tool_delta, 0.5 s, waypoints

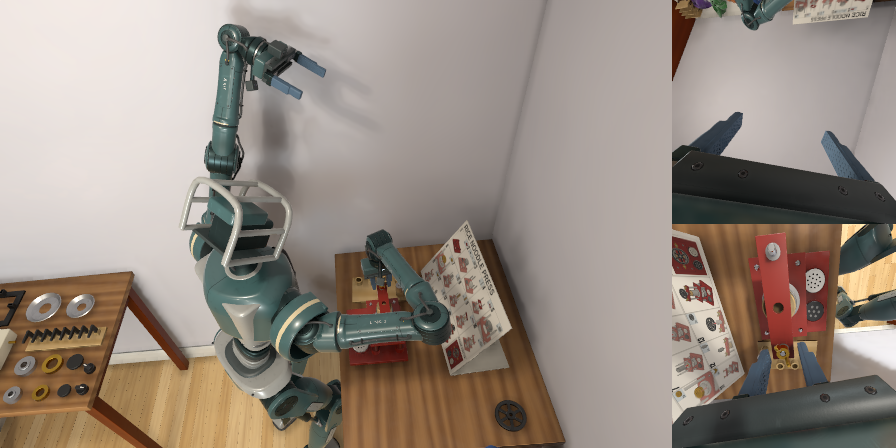R 23 1203 831, 0 100 0, -98 0 -18, 38. L -119 543 955, 82 39 -42, 42 10 90, 110. Base. Camera 2212, -8 73 67, 99 10 0

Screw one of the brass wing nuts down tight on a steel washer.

R500500500500500500462 L500500500 B500500500
